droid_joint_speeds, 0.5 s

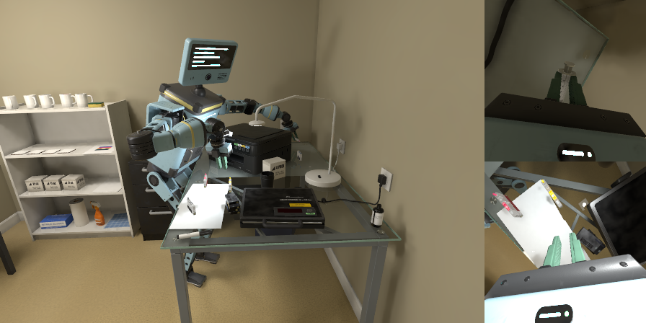R joints 105 77 -74 137 97 -81 -27, 353 -269 180, 1 26 -97, 100 -7 0, 18. L joints 111 66 -110 42 103 -43 -83, 555 755 63, 38 26 -89, 77 44 46, 16. Torso joints 392. Base. Camera 831 -1335 621, -31 89 -34, 95 32 -3

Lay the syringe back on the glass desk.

[0.00, 0.00, 0.00, 0.00, 0.00, 0.00, 0.00, 0.84, -0.17, -0.12, -0.05, -0.19, 0.25, 0.13, -0.14, 1.00, -0.001, 0.000, 0.000, 0.000]
